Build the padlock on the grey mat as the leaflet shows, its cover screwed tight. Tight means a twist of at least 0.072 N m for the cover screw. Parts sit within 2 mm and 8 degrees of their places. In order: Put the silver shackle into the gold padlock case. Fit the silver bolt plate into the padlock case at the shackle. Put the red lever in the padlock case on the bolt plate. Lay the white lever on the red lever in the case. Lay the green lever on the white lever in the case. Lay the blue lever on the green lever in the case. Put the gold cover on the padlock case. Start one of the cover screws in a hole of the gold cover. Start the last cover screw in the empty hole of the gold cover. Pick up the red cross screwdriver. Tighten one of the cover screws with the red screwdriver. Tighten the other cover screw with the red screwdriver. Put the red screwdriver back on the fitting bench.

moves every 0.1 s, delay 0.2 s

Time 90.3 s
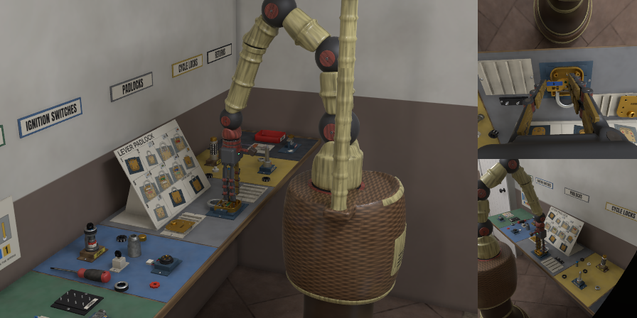C520 R492706740501600501462501407050e532543717

R496504493
R499503498500500501500
R501500500
hold
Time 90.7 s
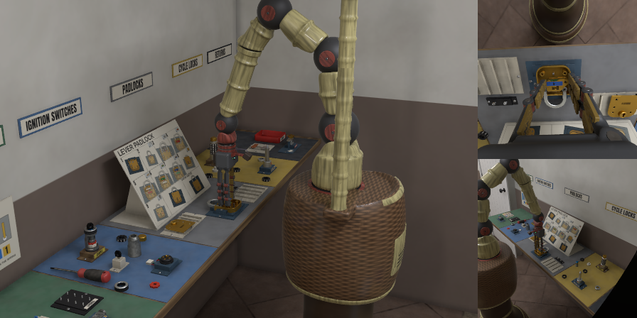C520 R488708734500600500462500407050e529545715

hold
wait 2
R501499501
R502499502
hold
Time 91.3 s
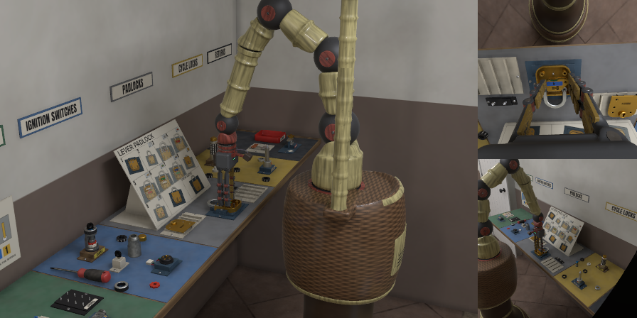C520 R488708734500600500462500407050e529545714

hold
hold
R500499500
R500500500
R500501500500501500500
